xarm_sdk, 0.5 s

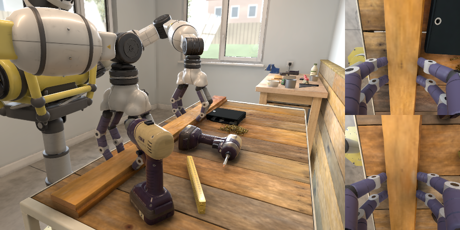R 615 -274 938, 0 1 -100, 99 -14 0, 80, tips 29 -55 234, 29 51 234, -29 51 234, -29 -55 234. L 686 242 939, 0 0 -100, 99 -14 0, 80, tips 29 53 234, 29 -53 234, -29 -53 234, -29 53 234. Camera 977 -872 1289, -32 90 -30, 94 33 1
right.set_servo_cartesian([615.5, -274.3, 938.1, 180.0, -0.3, 82.2])
right.set_gripper_position(338)
right.move_thumb(29.1, -54.6, 233.8)
right.move_index(29.5, 51.1, 234.4)
right.move_middle(-29.5, 50.9, 234.3)
right.move_ring(-29.5, -54.8, 234.2)
left.set_servo_cartesian([685.6, 241.7, 939.0, 179.8, -0.2, 81.7])
left.set_gripper_position(337)
left.move_thumb(29.5, 52.7, 234.3)
left.move_index(29.5, -52.9, 234.1)
left.move_middle(-29.5, -52.6, 234.1)
left.move_ring(-29.5, 53.3, 234.4)

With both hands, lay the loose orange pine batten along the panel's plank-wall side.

right.set_servo_cartesian([609.8, -274.1, 1003.7, 180.2, -0.3, 82.3])
right.set_gripper_position(275)
right.move_thumb(29.1, -27.4, 227.5)
right.move_index(29.5, 10.1, 222.4)
right.move_middle(-29.5, 9.9, 222.4)
right.move_ring(-29.5, -13.9, 223.1)
left.set_servo_cartesian([678.5, 242.2, 1005.3, 180.1, -0.1, 82.2])
left.set_gripper_position(275)
left.move_thumb(29.5, 24.5, 227.0)
left.move_index(29.5, -13.4, 223.3)
left.move_middle(-29.5, -13.1, 223.3)
left.move_ring(-29.5, 12.7, 223.1)
